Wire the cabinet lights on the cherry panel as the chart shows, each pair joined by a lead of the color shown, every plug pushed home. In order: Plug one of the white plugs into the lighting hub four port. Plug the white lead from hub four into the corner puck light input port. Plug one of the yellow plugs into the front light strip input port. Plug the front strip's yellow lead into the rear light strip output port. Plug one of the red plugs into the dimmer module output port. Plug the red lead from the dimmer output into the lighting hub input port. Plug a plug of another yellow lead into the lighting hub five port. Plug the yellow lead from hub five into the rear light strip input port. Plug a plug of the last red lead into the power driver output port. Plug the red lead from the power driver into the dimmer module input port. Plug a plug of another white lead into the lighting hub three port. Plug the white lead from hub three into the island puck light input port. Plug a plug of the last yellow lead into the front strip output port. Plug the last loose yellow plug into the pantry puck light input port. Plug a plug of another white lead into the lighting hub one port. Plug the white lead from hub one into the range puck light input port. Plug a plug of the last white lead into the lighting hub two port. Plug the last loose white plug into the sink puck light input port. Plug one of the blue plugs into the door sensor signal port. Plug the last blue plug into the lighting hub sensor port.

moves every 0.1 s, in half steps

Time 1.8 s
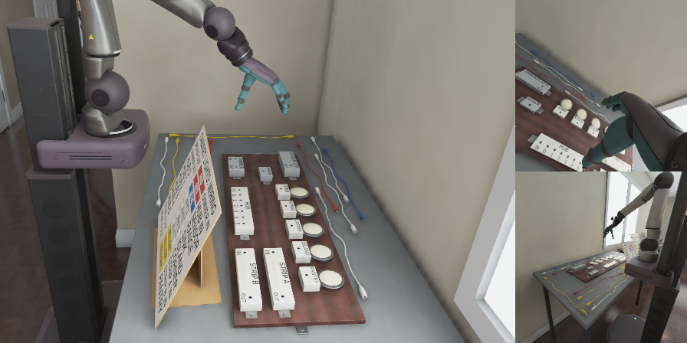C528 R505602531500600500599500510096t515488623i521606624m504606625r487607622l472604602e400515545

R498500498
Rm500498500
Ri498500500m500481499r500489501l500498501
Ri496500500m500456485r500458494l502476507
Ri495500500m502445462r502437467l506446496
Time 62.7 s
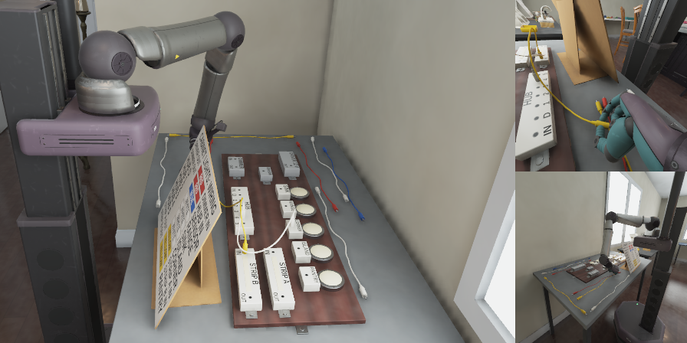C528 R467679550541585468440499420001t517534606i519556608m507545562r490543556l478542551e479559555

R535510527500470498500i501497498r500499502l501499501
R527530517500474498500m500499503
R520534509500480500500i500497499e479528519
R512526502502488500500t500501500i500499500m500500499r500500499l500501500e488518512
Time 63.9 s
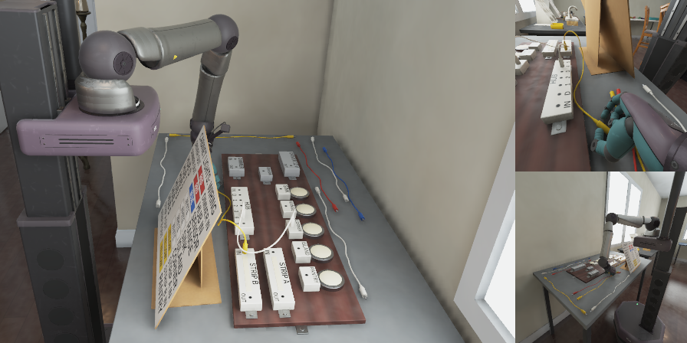C528 R474683554547585476455500411009t518530606i518564608m507543571r490541563l479540556e475562558

R498496498r500500502l500500502
hold
Rm500500501r500500502
Rl500499501
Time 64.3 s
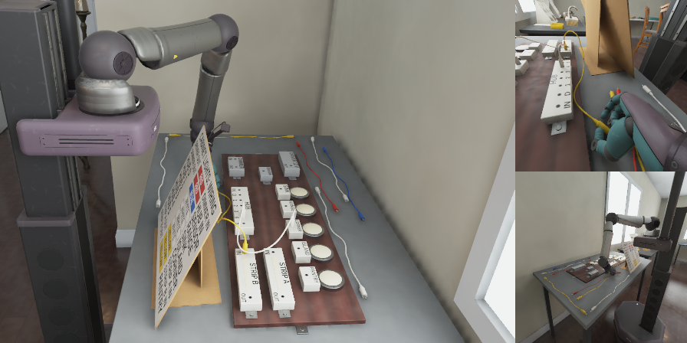C528 R474683554547585476455500411009t518530606i518564608m507543574r490541565l478540558e475562558

Rr500499501
hold
Rl501500501
R498498498502496504500
R498494498508486512500
R496490496513474522500
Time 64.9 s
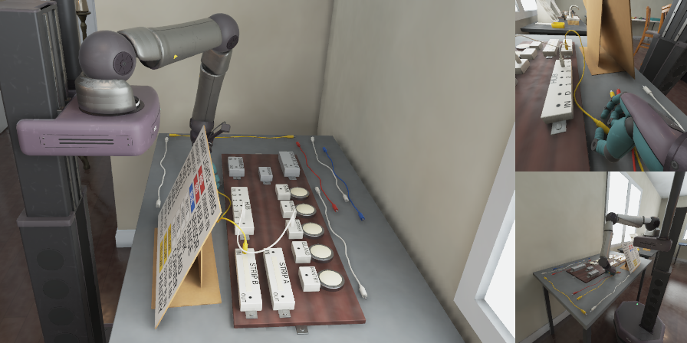C528 R474683554545586478457500410009t518530606i518564608m507543574r490540566l479539560e476561558

R496484496519462533500
R496482492523452539500
R496480490527444545500
R496478488524440549500
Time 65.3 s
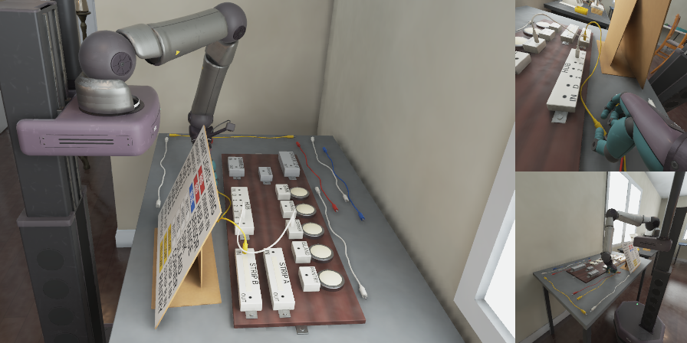C528 R473681554530595498479505402009t518530606i518564608m507543574r490540566l479539560e481553551

R496476488524438551500
R494476490520434549500
R496476494518432549500
R496476500517430545500
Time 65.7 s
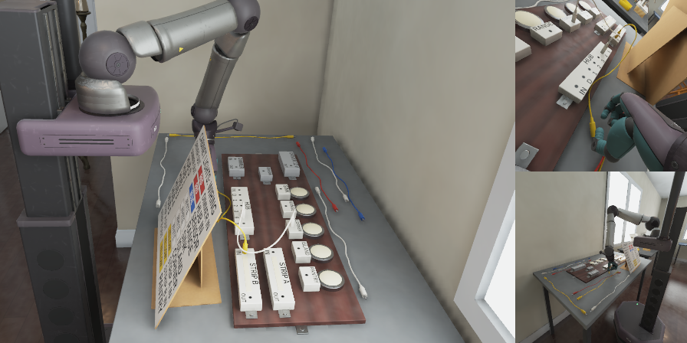C528 R471678553500599516513516402009t518530606i518564608m507543574r490540566l479539560e489545540

R498476506515428540500
R498476510515424534500
R500476514515422530500
R502476514515420524500
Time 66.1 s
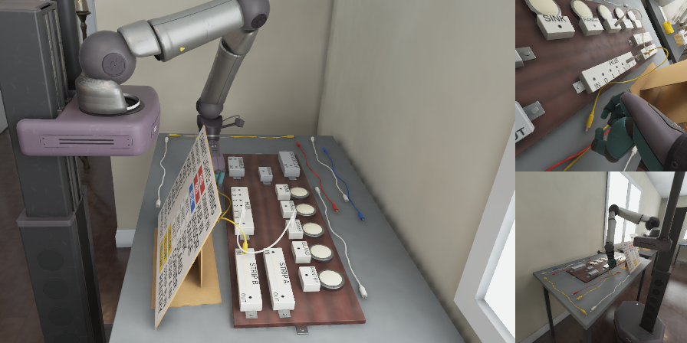C528 R470674555471594517546530416009t518530606i518564608m507543574r490540566l479539560e494541530

R503478516517418519500e505474472
R506480514520418513500
R508480512520418509500
R510482508522418505500
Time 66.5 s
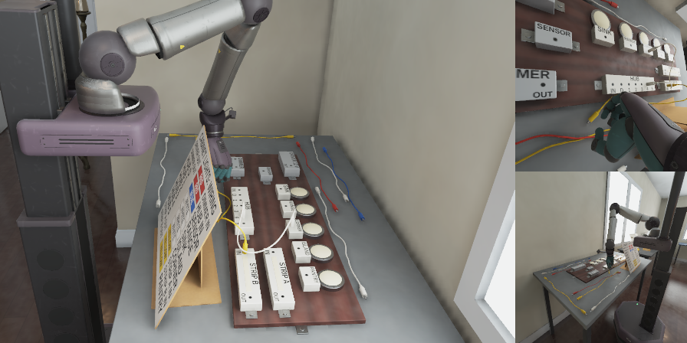C528 R470670558457590510575542448009t518530606i518564608m507543574r490540566l479539560e495537526

R512482506524418505500
R514484502526418505500
R516488500528420505500
R516492498528420505500
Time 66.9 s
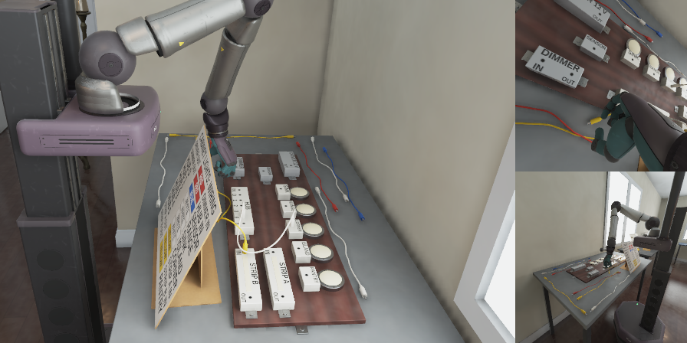C528 R473668558451587501587548493009t518530606i518564608m507543574r490540566l479539560e495532520

R516496495528420505500
R516498493530420505500
R516500491530420507500
R514504488532422507500
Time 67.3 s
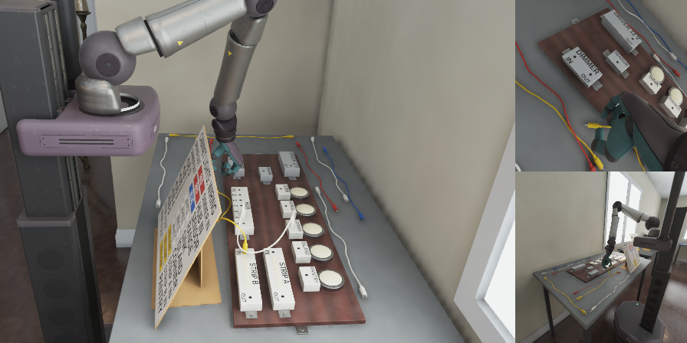C528 R475668557450586492578549539009t518530606i518564608m507543574r490540566l479539560e497531513

R512506488534422507500
R508510484538424505500
R505512478542428505500
R497518472548434505500
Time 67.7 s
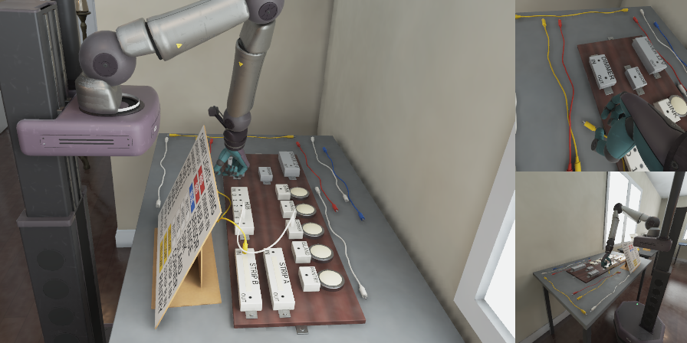C528 R477669555452587488551539577009t518530606i518564608m507543574r490540566l479539560e501535503

R493524466556440502500
R489524466560446498500e525614329
R491520472558454492500
R495516480550462488500
